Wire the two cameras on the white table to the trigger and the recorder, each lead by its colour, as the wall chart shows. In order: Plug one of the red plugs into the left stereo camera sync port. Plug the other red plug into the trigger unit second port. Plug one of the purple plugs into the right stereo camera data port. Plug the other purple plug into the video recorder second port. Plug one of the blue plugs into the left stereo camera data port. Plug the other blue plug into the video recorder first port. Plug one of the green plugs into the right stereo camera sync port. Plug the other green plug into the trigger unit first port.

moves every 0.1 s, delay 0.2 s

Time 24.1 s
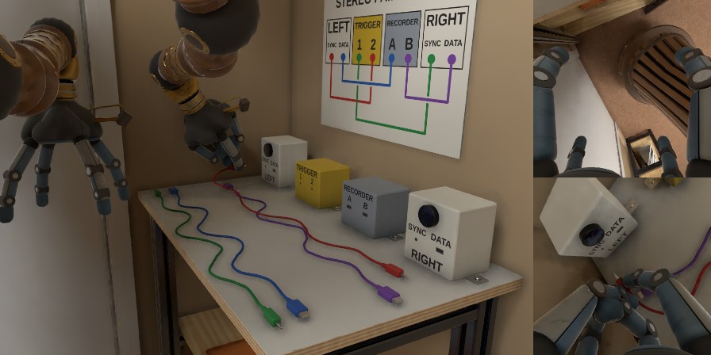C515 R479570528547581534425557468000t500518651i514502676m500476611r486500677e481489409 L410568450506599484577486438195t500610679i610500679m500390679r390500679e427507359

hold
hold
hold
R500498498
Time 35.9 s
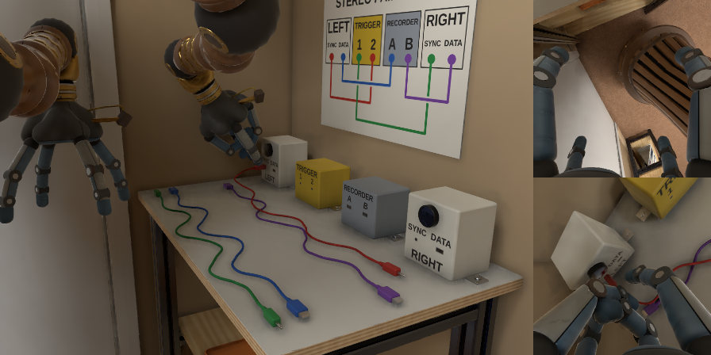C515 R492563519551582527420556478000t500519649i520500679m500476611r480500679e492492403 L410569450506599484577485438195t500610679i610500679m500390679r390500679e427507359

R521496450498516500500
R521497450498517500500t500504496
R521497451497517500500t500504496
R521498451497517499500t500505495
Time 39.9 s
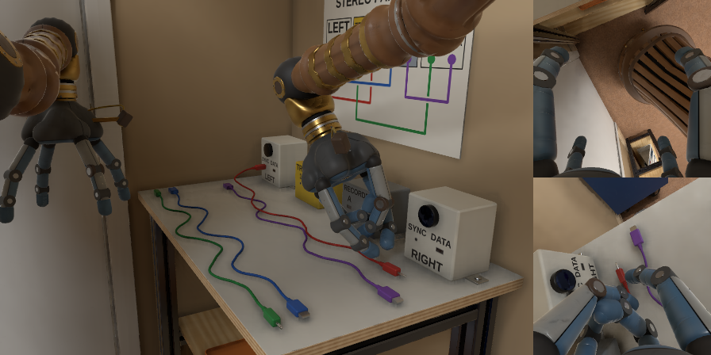C515 R542574413542582461440558555000t500518649i520500679m500476610r480500679e549476352 L410568449506599485577486438195t500610679i610500679m500390679r390500679e427507359

R503509497501498500500t500504496
R500506499t500504497
R499504500t500505495
R499501500t500505493
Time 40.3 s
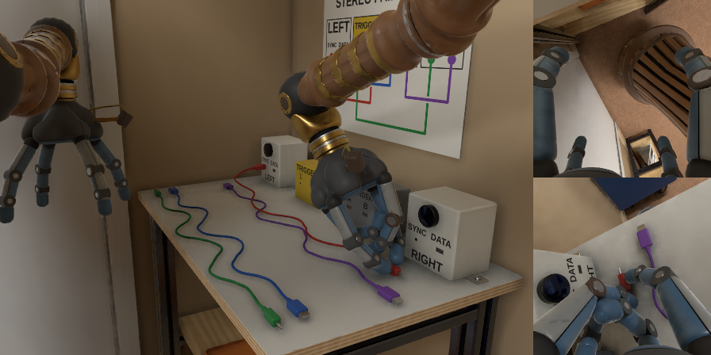C515 R545579412544582463438557553000t500518651i520500679m500476611r480500679e550476351 L410568449506599485577486438195t500610679i610500679m500390679r390500679e427507359

Rt500505493r499500501
Rt500505493i501503501r499501501
Rt500505494r498502502
Ri494503499r506502499
Ri487502493r513501493
Rt500505495r512501493
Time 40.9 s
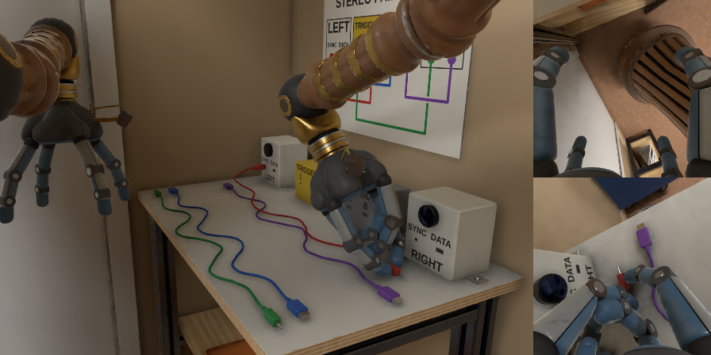C515 R545579412544582463438557553000t500519649i519499679m500476611r481499679e550476352 L410568449506599485577486438195t500610679i610500679m500390679r390500679e427507359

Rt500504496i494501496r507501496
hold
Rt500505496
Rt500505497
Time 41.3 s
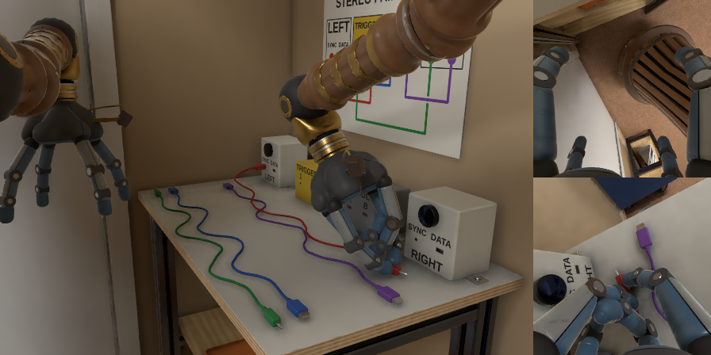C515 R545580412544582463438557553000t500518650i514500676m500475610r487501676e550476351 L410568449506599484577486438195t500610679i610500679m500390679r390500679e427507359

Rr506501497
hold
hold
R499496500
R499492500
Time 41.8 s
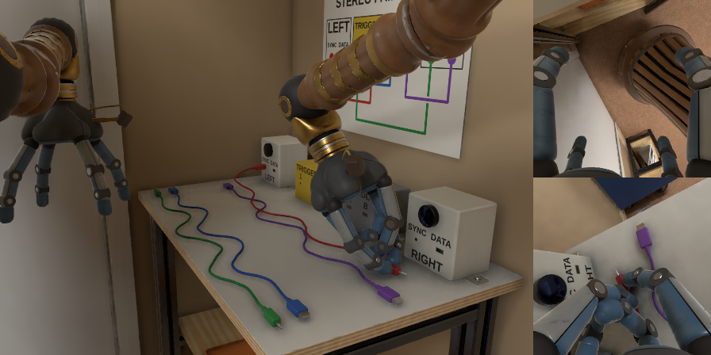C515 R545579412544582463438557553000t500518652i514500676m500477611r487501676e550476351 L410568449506599485577486438195t500610679i610500679m500390679r390500679e427507359

R498486502500499500500
R495482505500498500500
R491478511500494500500
R488475518500491500500
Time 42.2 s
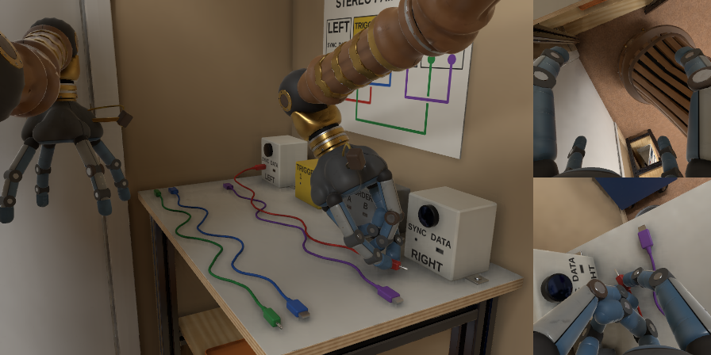C515 R545575413544582464437557553000t500518652i514501676m500476611r487502676e551474351 L410568449506599484577486438195t500610679i610500679m500390679r390500679e427507359

R483476526500487500500
R479480530499484500500e497485528
R478484533500483499500e495485531
R477488533500483499500
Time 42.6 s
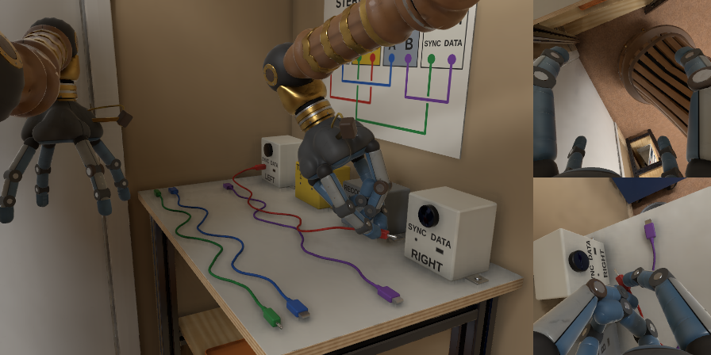C515 R539566422549582472429557542000t500518653i514501676m500476610r487502676e551468359 L410568449506599485577486438195t500610679i610500679m500390679r390500679e427507359

R477491533500482500500
R478493533500482500500
R478496533500483500500
R478498533500483500500
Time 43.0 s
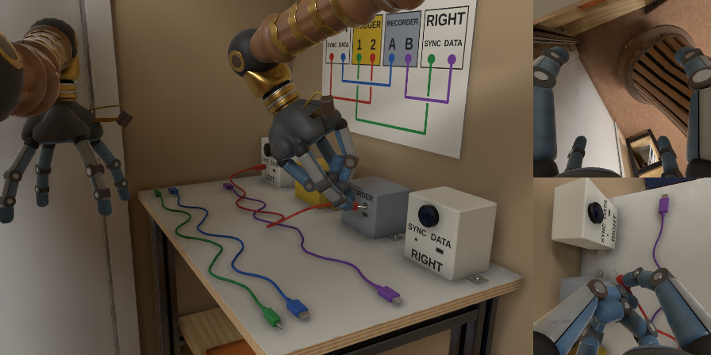C515 R530561437555582485421557521000t500518652i514500676m500477611r487502676e547464372 L410568449506599484577486438195t500610679i610500679m500390679r390500679e427507359

R478500533501482500500e489491524
R478502533501482500500
R478503533501482500500
R478505533501482500500
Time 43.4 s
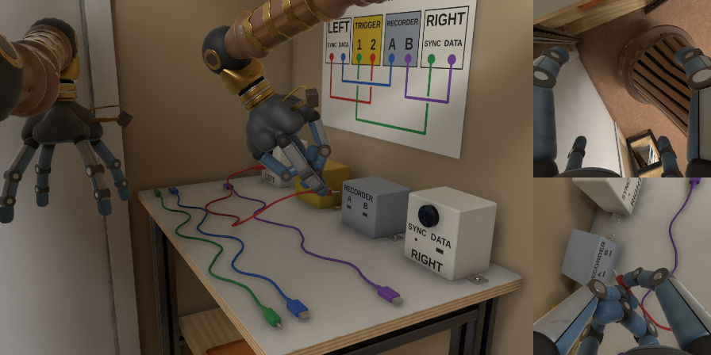C515 R520561452558582500418558500000t500518652i514500676m500476611r487502676e542461383 L410568449506599485577486438195t500610679i610500679m500390679r390500679e427507359

R479508533501482501500
R479511532500482501500
R481512529500484500500e487499516
R484512524501487500500e488500513
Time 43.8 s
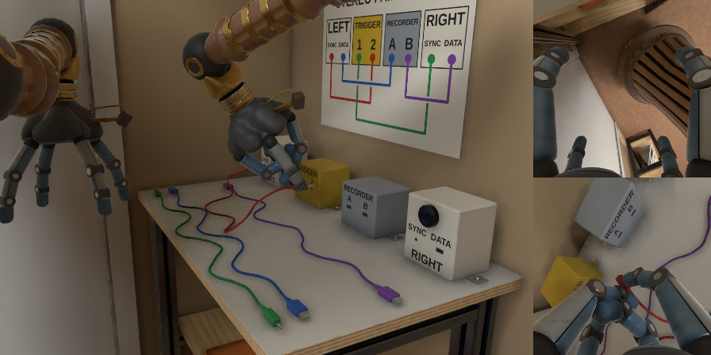C515 R511564468555582515421557478000t500518652i514500676m500476611r487503676e536460391 L410568449506599484577486438195t500610679i610500679m500390679r390500679e427507359

R488509517501490501500
R492506510501493501500
R497502504
hold
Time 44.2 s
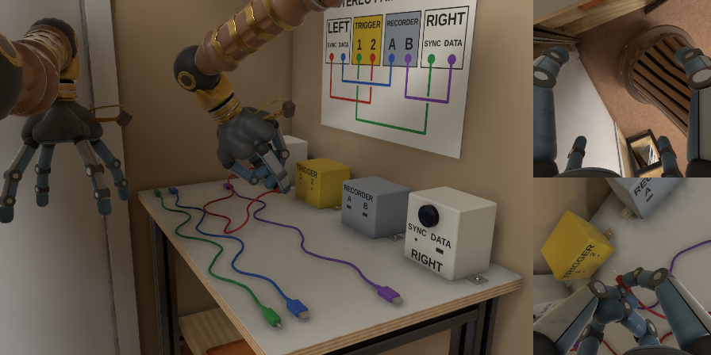C515 R505569478552582524426557464000t500518652i514500676m500477611r487503676e531460396 L410568450506599484577486438195t500610679i610500679m500390679r390500679e427507359

hold
hold
hold
hold
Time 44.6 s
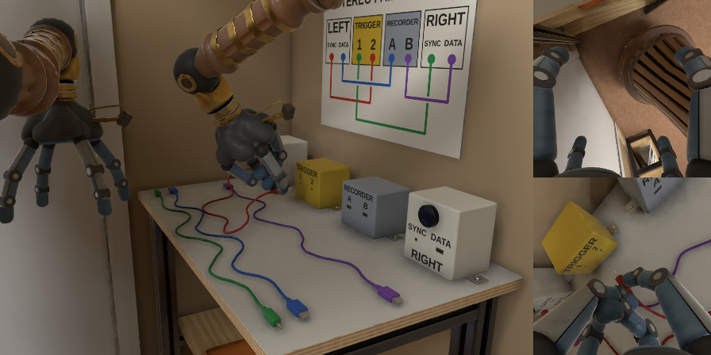C515 R504569478551582526427557463000t500518652i514500676m500476610r487503676e532461395 L410568449506599484577486438195t500610679i610500679m500390679r390500679e427507359

R500500499
hold
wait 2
R501499500
R504499502500501500500
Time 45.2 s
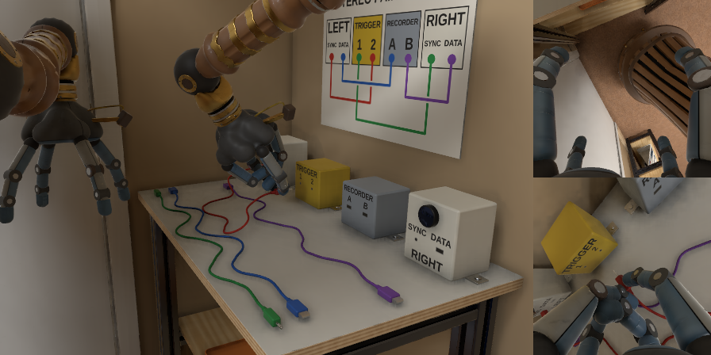C515 R504569478551582526427557463000t500518652i514500676m500477611r487503676e532461395 L410568449506599484577486438195t500610679i610500679m500390679r390500679e427507359

R508500504
R511501506500502501500
R514502507500503501500
R515501508499502501500
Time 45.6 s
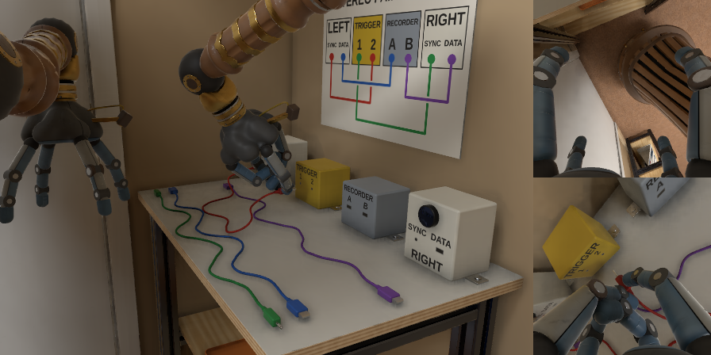C515 R508570480551582525426557464000t500518652i514500676m500476611r487503676e532461395 L410568449506599484577486438195t500610679i610500679m500390679r390500679e427507359

R513500507500501501500
R510499505500501501500
R507499503500501500500
R505499503
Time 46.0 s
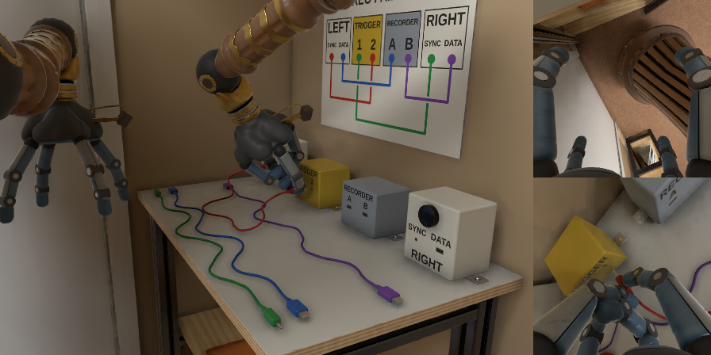C515 R514571483550583523424555466000t500518652i514500676m500476611r487503676e532461394 L410568449506599484577486438195t500610679i610500679m500390679r390500679e427507359

R505499502
R505499502
R504499502
R504499501
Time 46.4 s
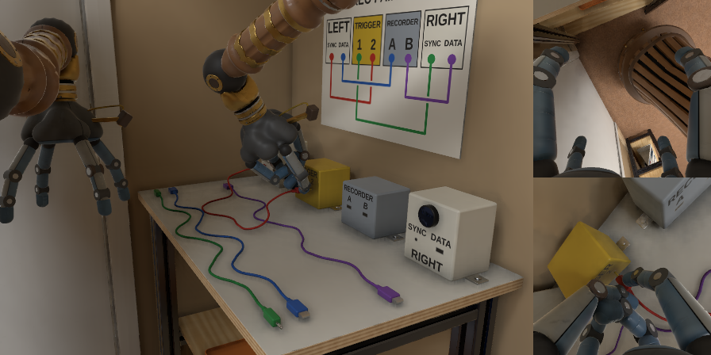C515 R516571485551583523424555466000t500518652i514501676m500477611r487504676e532461394 L410568449506599484577486438195t500610679i610500679m500390679r390500679e427507359

R503500501
hold
hold
R500499500r504500498
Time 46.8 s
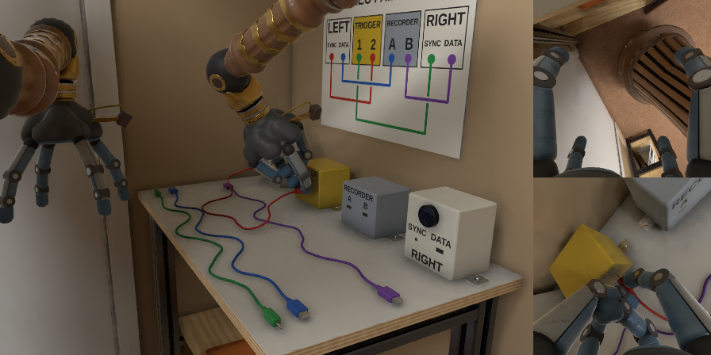C515 R517571485551583523424555466000t500518652i514502676m500476610r487503676e532461394 L410568449506599484577486438195t500610679i610500679m500390679r390500679e427507359

Ri494501497
Ri493501496
Rt500505494i506500501r494500501
Ri506499500
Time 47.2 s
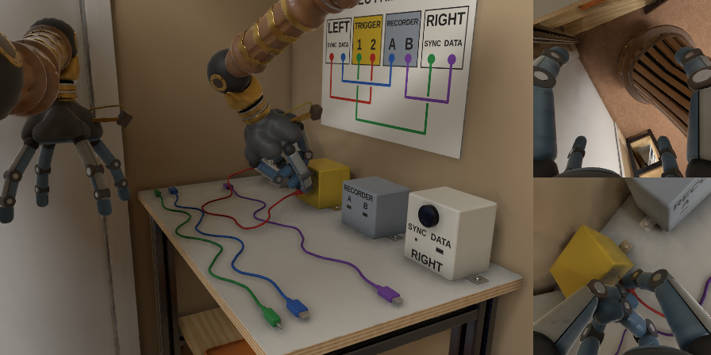C515 R517570485551583523424556466000t500518652i511502675m500477611r490503675e532461394 L410568449506599484577486438195t500610679i610500679m500390679r390500679e427507359

Rt500504494
Rt500505493i506499500r494499500
Ri505499502r494498502
Ri503499503r496498503
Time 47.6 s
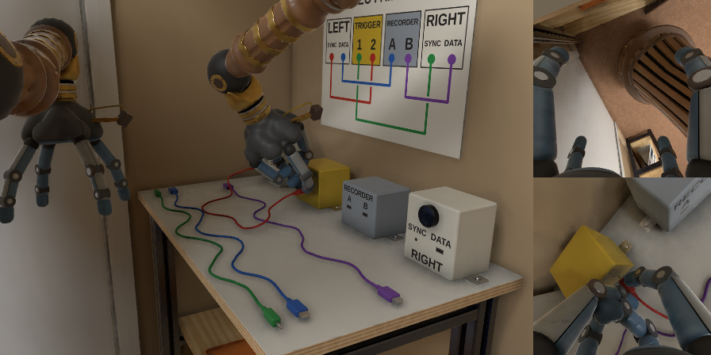C515 R517571485551583523424556466000t500518650i517501675m500476610r484502675e532461394 L410568449506599484577486438195t500610679i610500679m500390679r390500679e427507359

Rt500504495i499500501r499499502
Rt500504496i498500502r500499502
Ri499500502
Rt500505497
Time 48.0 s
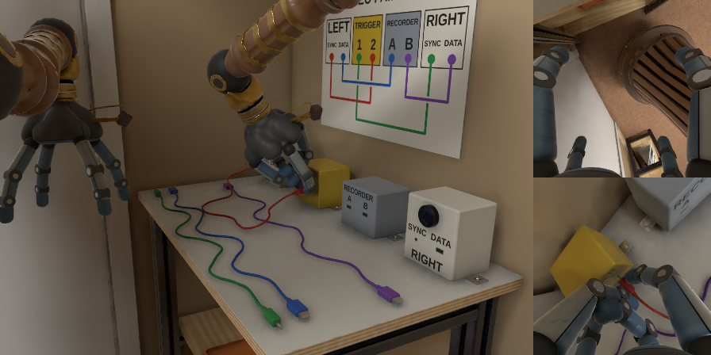C515 R517571485551583523424556466000t500518650i519500677m500475610r480501678e532461394 L410568449506599484577486438195t500610679i610500679m500390679r390500679e427507359

Rt500505497r501500500
Rt500505496
Rt500505494
hold
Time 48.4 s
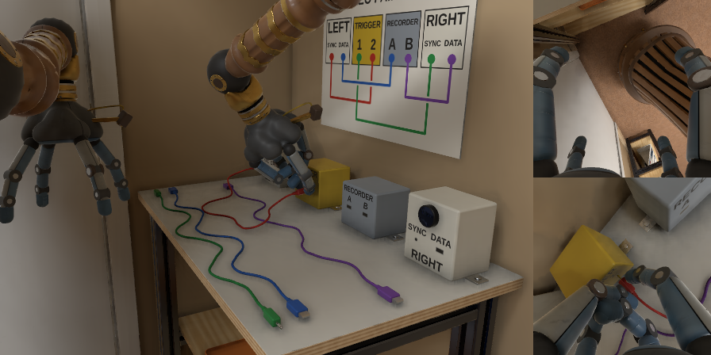C515 R517571485551583523424556466000t500518651i519500679m500476611r480500679e532461394 L410568449506599484577486438195t500610679i610500679m500390679r390500679e427507359

R498499498
R497499497500499500500t500505494
R495500496500498499500t500505494e500498501
R493500495501498499500m500498503e499498503
R490500494501498499500e499500501
R490501493500498499500t500504496
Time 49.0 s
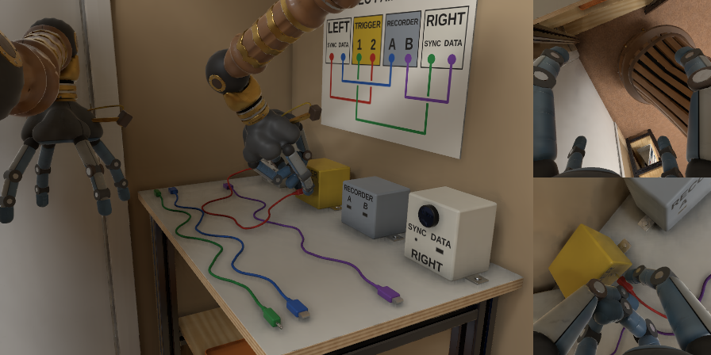C515 R516571484551583524425556465000t500519650i519500679m500476610r480500679e533460395 L410568449506599484577486438195t500610679i610500679m500390679r390500679e427507359

R492503494
R495503496500499499500t500504496
R497502498t500504497
R498501499t500505496
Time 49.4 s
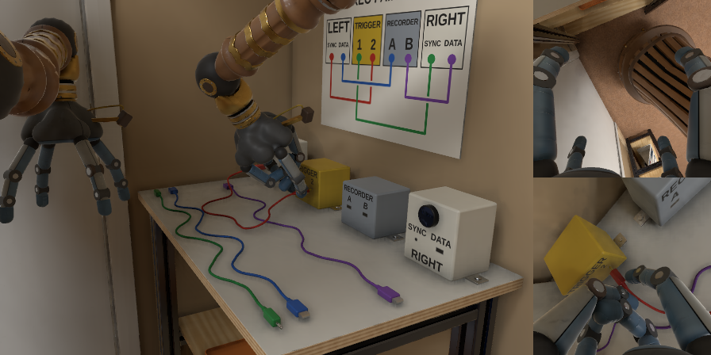C515 R513572482551582525427557464000t500518651i519500679m500475610r480500679e532461394 L410568449506599484577486438195t500610679i610500679m500390679r390500679e427507359

Rt500505493
Rt500505494
Rt500505494
Rt500505494
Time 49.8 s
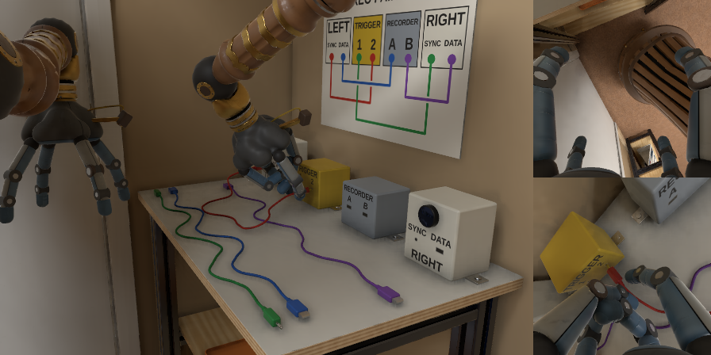C515 R512572482552582526427558463000t500519650i519500679m500476610r480500679e532461394 L410568449506599484577486438195t500610679i610500679m500390679r390500679e427507359

Ri494500500r506500500
hold
Rt500504495i494500499r506500499
Rt500504496i491500497r508500498
Ri491500496r508500497
Rt500504496i491499496
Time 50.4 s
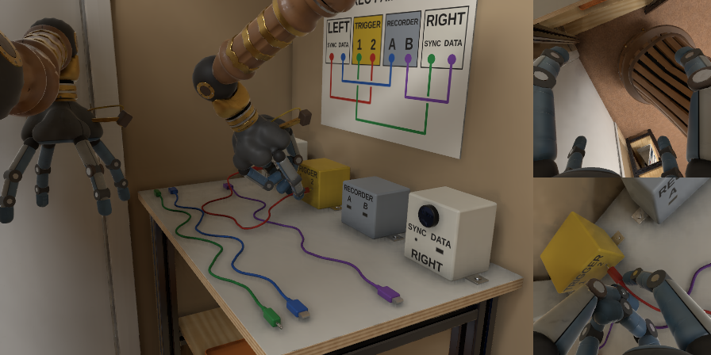C515 R512572482551582526427558463000t500518649i514500679m500476610r486500679e532461394 L410568449506599484577486438195t500610679i610500679m500390679r390500679e427507359

Rt500504497i490499496r509498497
Rt500505496i490499495r509497496
Rt500505493i489499494r511496495
Rt500505493i487499492r513496492
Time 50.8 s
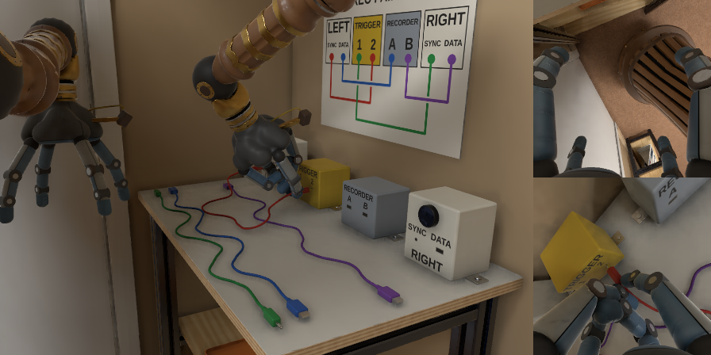C515 R512572482551582526427557463000t500518651i510500679m500476611r489501679e532461395 L410568449506599484577486438195t500610679i610500679m500390679r390500679e427507359

Ri487500492r513495492
hold
hold
R501499500
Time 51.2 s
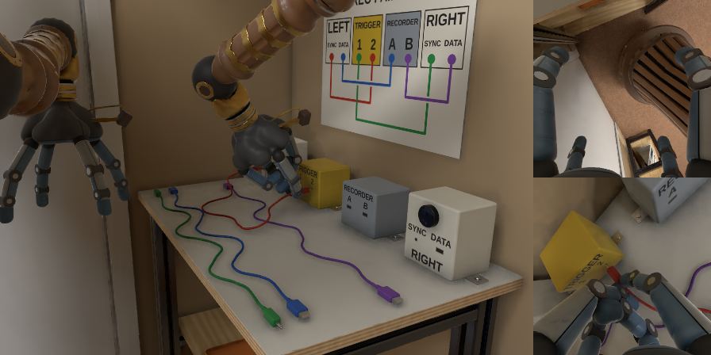C515 R512572482551582526427557463000t500519649i510499678m500476610r489500679e532461395 L410568449506599484577486438195t500610679i610500679m500390679r390500679e427507359

hold
R502498501
R503498502
R505498503501500500500
R506499502
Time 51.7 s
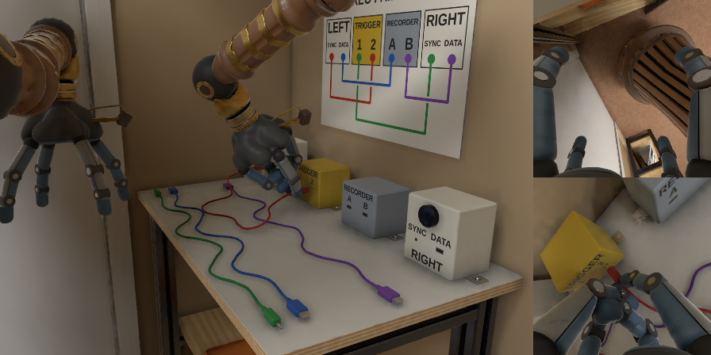C515 R512572482551582526427557463000t500518650i510499678m500475610r489500679e532461395 L410568449506599484577486438195t500610679i610500679m500390679r390500679e427507359

R507499502500500500500
R508499503t500505494i492499495r509499494
R508498503t500505493i489498493r513497492
R509498503t500505494i487495492r513494492
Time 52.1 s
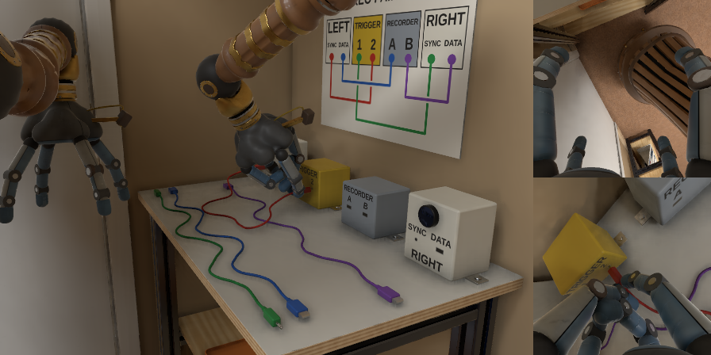C515 R513572483551582526427557463000t500518649i510503678m500476610r489503678e533461394 L410568449506599484577486438195t500610679i610500679m500390679r390500679e427507359

R509498503i487491492r513491492
R509497502
Ri487491492r513491492
R507497502
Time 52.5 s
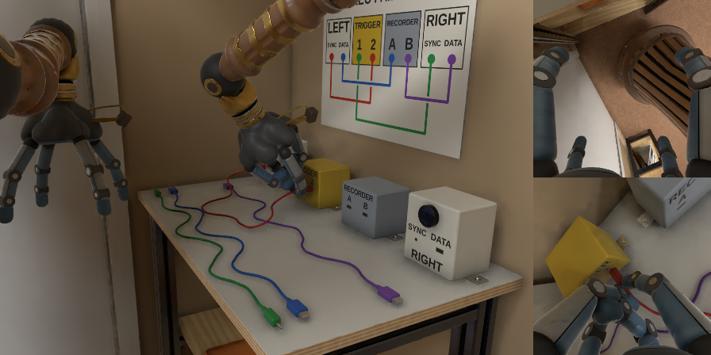C515 R515571483550583526427556462000t500519648i510502678m500476610r489503678e533460394 L410568449506599484577486438195t500610679i610500679m500390679r390500679e427507359

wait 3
R506498502
R505498501
R503498500
R502498499
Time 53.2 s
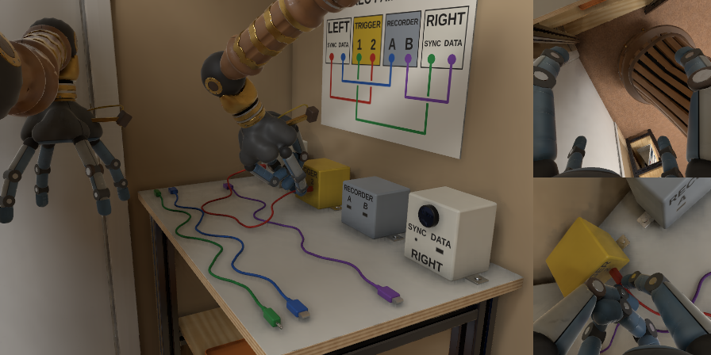C515 R515571483550583526426556462000t500518649i510502678m500475610r489503678e533460394 L410568449506599484577486438195t500610679i610500679m500390679r390500679e427507359

R500498499
R499498499
R499498499
R500497499i494503497r508501496
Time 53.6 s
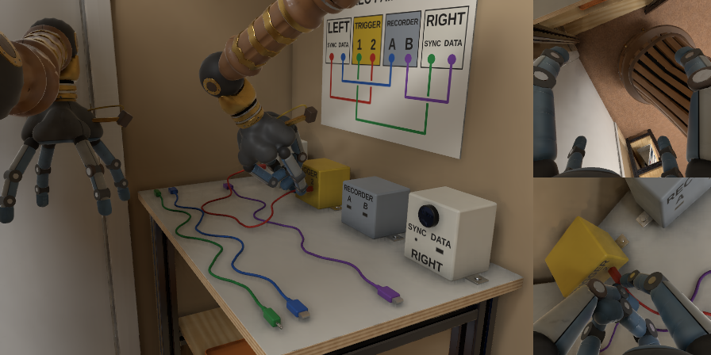C515 R514571483550582526427557463000t500519648i510498678m500476610r489500678e533460394 L410568450506599484577486438195t500610679i610500679m500390679r390500679e427507359

R500497499i490506495r510503495
R500498499t500504495i489508494r511504494
Rt500504496i488506493
Rt500504497i487504492r513499493
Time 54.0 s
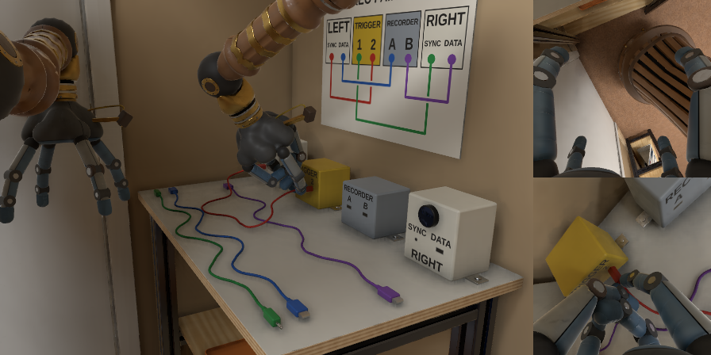C515 R514571483551582526427557463000t500519648i509501678m500476610r489502679e533460394 L410568449506599484577486438195t500610679i610500679m500390679r390500679e427507359

Ri506503501r494500501
Rt500505497
Rt500504497r494499501
Rt500505496i506498501r494499501
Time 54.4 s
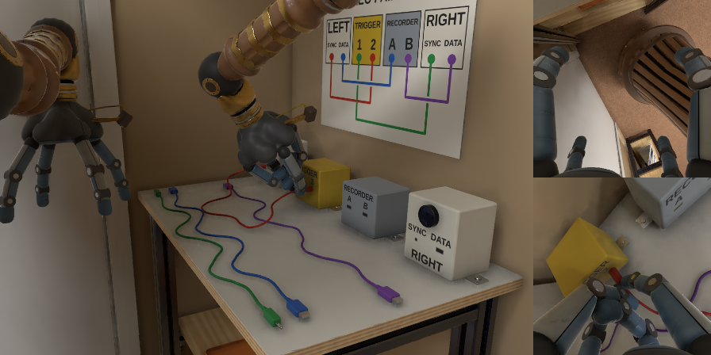C515 R514571483551582526427557463000t500518651i511504678m500475610r487503679e533460394 L410568449506599484577486438195t500610679i610500679m500390679r390500679e427507359

Rt500505493i506496500r495498500
Rt500505494i505496500r498498499
Rt500505494m500498503
Rt500505494
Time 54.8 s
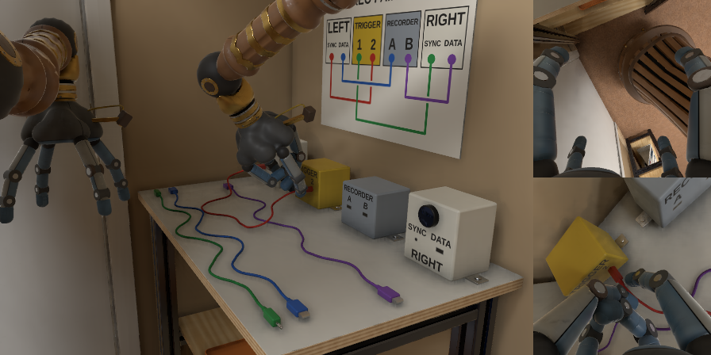C515 R514571483551582526427557463000t500518650i518502678m500476610r480501680e533460394 L410568449506599484577486438195t500610679i610500679m500390679r390500679e427507359

Ri500499500
Rt500504495
hold
Rt500504496
hold
Rt500504496
R499496499t500504497
R498493498t500505496
